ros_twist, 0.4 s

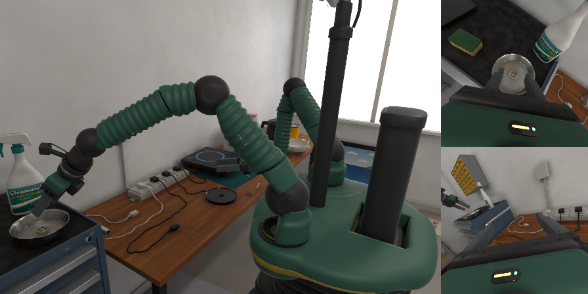R 490 -134 255, 80 59 -8, 58 -80 -16, 110. L 637 508 320, 61 24 -75, 41 -91 5, 54. Base. Camera -156 838 748, 52 -79 -33, -83 -55 2

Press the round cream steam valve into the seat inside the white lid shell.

right_twist: {linear: {x: 0.000, y: -0.001, z: 0.000}, angular: {x: 0.00, y: 0.00, z: 0.00}}
right_gripper: {position: 0.110}
left_twist: {linear: {x: 0.027, y: 0.014, z: -0.001}, angular: {x: 0.03, y: 0.08, z: 0.11}}
left_gripper: {position: 0.054}
cmd_vel: {linear: {x: 0.000, y: 0.000}, angular: {z: 0.000}}
